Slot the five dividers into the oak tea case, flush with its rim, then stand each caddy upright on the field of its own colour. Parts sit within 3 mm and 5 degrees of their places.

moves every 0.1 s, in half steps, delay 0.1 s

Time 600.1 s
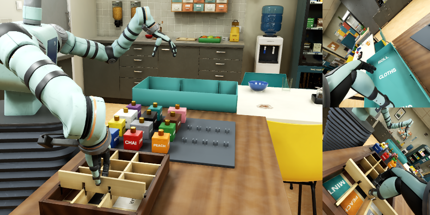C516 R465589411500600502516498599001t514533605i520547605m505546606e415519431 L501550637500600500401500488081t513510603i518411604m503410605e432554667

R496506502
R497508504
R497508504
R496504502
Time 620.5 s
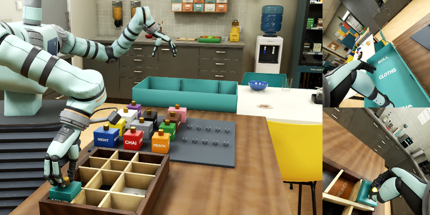C516 R447588407502600504445505417011t511525605i519548605m504549605e392510430 L501550637500600500401500488081t513510603i518411604m503410605e433555666

hold
hold
Rt501508498i499496498m500496498
Rt501503499i500498499m500498499
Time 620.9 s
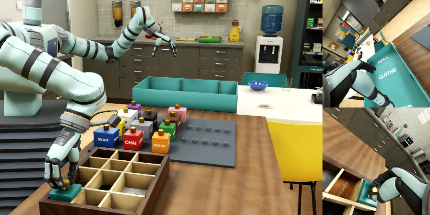C516 R447589406502600504445505417011t511525605i519548605m504549605e393510430 L501550637500600500401500488081t513510603i518411604m503410605e433555666

R498494501t500499500i500501500m500501500
R498488501t500499500i500501500
R497468504t500499500i500502500m500502500
R501452511t500498500i500502500m500502500
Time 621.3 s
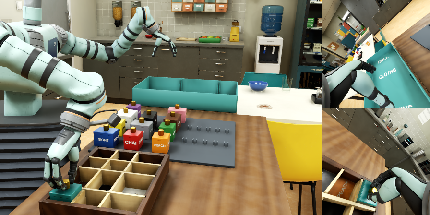C516 R447589406502600504445505417014t512524606i519549605m504551605e392510430 L501550637500600500401500488081t513510603i518411604m503410605e433555666

R517458545t500496499i500505500m500505500
R535474581500498500500t501492499i500510500m500510500
R546486600t501491499i501512500m501512500
R550490607499498503500t501494499m501508500
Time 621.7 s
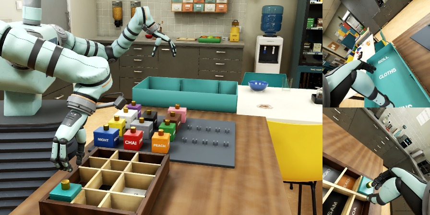C516 R451581415503600504445505416023t512520605i519554605m504556605e394509430 L501550637500600500401500488081t513510603i518411604m503410605e433555666

R548492608t500497500i501505500
R546494609500498500500
R547494610500496500500e594492527
R550496611t500501500
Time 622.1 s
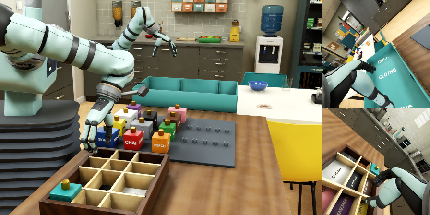C516 R462580439502600503447503415037t512514604i520563605m505564605e410509432 L501550637500600500401500488081t513510603i518411604m503410605e433555666

R551494613500498500500
R551496615
R551498613500498500500
R551498613500496500500
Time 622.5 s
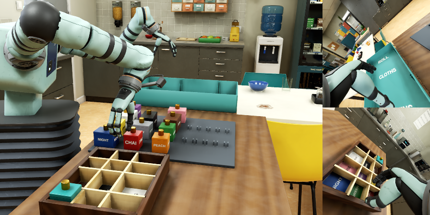C516 R474579463501600502448502415037t512514604i520564605m505564605e432507442 L501550637500600500401500488081t513510603i518411604m503410605e433554666

R550498611
R549498610502498499500
R546498609
R546498604500498500500
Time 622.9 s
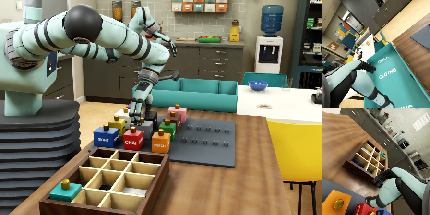C516 R485580488500600501450501413036t512515604i520564605m505564605e451509459 L501550637500600500401500488081t513510603i518411604m503410605e433554667

R546498602500496500500
R545500601
R545500596501498497500
R543500592
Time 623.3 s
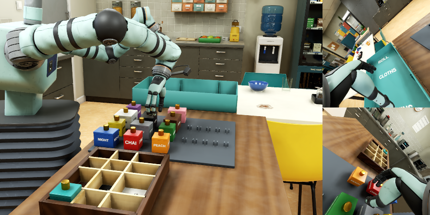C516 R495580511500600501451500413036t512515604i520564605m505564605e463511480 L501550637500600500401500488081t513510603i518411604m503410605e433554667

R541502587499498498500
R537504580500496500500
R530504563
R522504547
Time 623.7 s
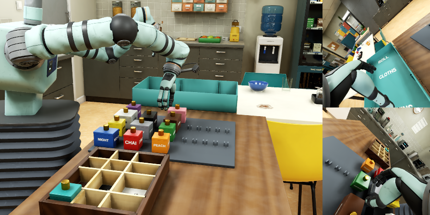C516 R505581531499600500453499412036t512515604i520564605m505564605e467515502 L501550637500600500401500488081t513510603i518411604m503410605e432554667

R514502531
R510502522
R506504513
R503504507
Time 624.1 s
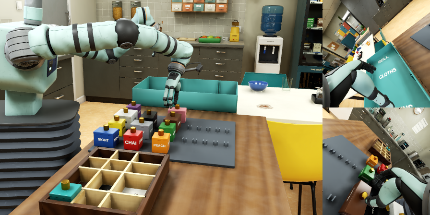C516 R509582540499600500453500412036t512515604i520564605m505564605e467518514 L501550637500600500401500488081t513510603i518411604m503410605e432554667

R501504502
R497504499
hold
hold
